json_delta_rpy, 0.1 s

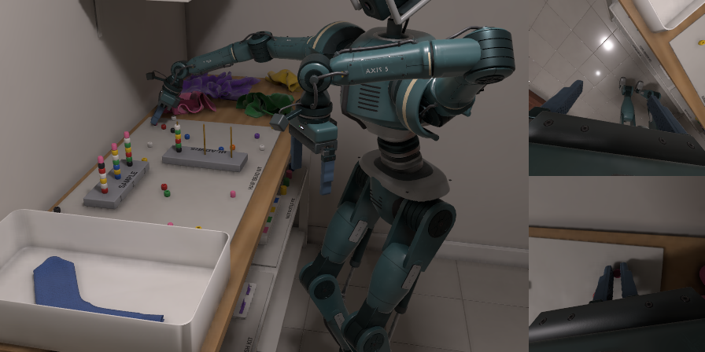R 489 -716 31, 49 -15 -86, -30 -95 0, 13. L 428 311 278, 0 0 -100, 0 -100 0, 110. Base. Camera 942 1213 805, -37 -81 -46, -91 41 1

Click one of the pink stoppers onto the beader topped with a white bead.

{"right": {"position": {"x": -2.4, "y": 7.6, "z": 8.0}, "rotation": {"roll": 0.0, "pitch": 0.0, "yaw": 1.5}, "grip": 0.06}}
